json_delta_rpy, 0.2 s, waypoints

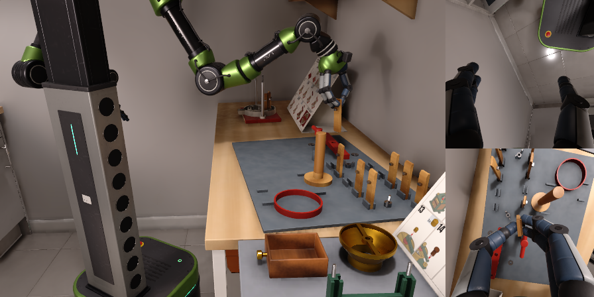R 155 -813 1099, -28 -25 -93, -77 63 6, 3, tips 0 -11 145, 12 10 146, -12 9 147. L 190 219 886, 30 0 -95, -95 0 -30, 126, tips 0 75 145, 12 -74 147, -12 -74 147. Base. Camera -854 -1028 1339, 79 49 -36, 51 -86 -4

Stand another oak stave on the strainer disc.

{"right": {"position": {"x": 20.8, "y": 82.3, "z": 30.0}, "rotation": {"roll": 0.4, "pitch": 2.0, "yaw": 8.5}, "grip": 0.00, "thumb": {"thumb_x": 0.0, "thumb_y": 8.5, "thumb_z": -3.1}, "index": {"index_x": 0.0, "index_y": -7.0, "index_z": -2.8}, "middle": {"middle_x": 0.0, "middle_y": -8.6, "middle_z": -3.3}}, "left": {"position": {"x": 0.9, "y": 0.2, "z": -0.2}, "rotation": {"roll": 0.0, "pitch": -0.5, "yaw": 0.2}, "index": {"index_x": 0.0, "index_y": -0.1, "index_z": 0.0}, "middle": {"middle_x": 0.0, "middle_y": -0.1, "middle_z": 0.0}}, "base": {"forward": -0.1, "left": -0.3, "turn_left": 0.1}}
